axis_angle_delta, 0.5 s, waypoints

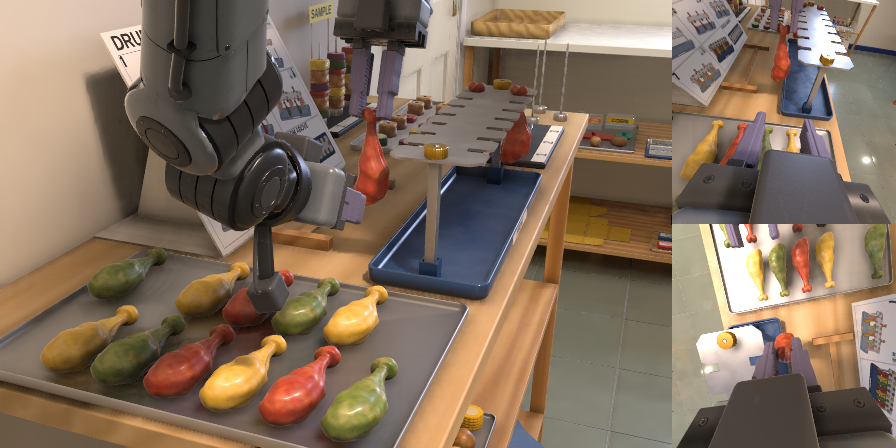R 284 2 194, -4 34 -94, 100 10 0, 21. L 250 170 139, 9 -90 -42, -100 -8 -5, 45. Base. Camera -89 808 397, 43 -83 -36, -89 -46 0

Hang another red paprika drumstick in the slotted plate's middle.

right position: 1.1 -10.4 -1.2; rotation: -0.12 0.75 0.65 0.2; gripper: 1.7
left position: -2.5 6.1 -3.3; rotation: 0.99 0.12 0.00 37.6
base: 0.0 -0.1 0.0
